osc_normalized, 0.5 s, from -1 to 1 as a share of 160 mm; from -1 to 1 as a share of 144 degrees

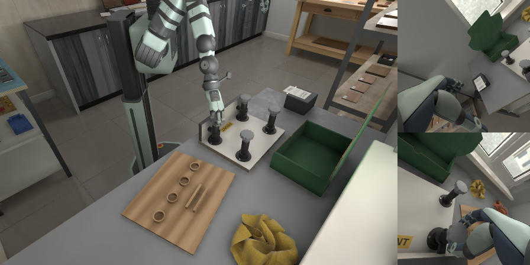R 356 -387 134, -4 11 -99, 35 -93 -12, 41, tips 13 11 105, 21 65 105, 5 66 105, -9 36 47. L 491 44 422, 0 1 -100, -91 41 1, 81, tips 13 10 103, 18 -89 104, 3 -89 105, -11 -90 102. Base. Camera 358 -1107 669, -7 76 -65, 100 9 0

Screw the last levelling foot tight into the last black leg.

[-0.004, -0.006, -0.014, -0.003, -0.001, -0.404, 0.34, -0.008, -0.046, 0.023, -0.001, 0.024, 0.006, 0.004, 0.024, 0.009, 0.000, 0.000, 0.000, 0.000, 0.000, 0.000, 0.000, 0.000, 0.000, -1.00, 0.000, 0.000, 0.000, 0.000, 0.000, 0.000, 0.000, 0.000, 0.000, 0.000, 0.000, 0.000, 0.000, 0.000, 0.000]
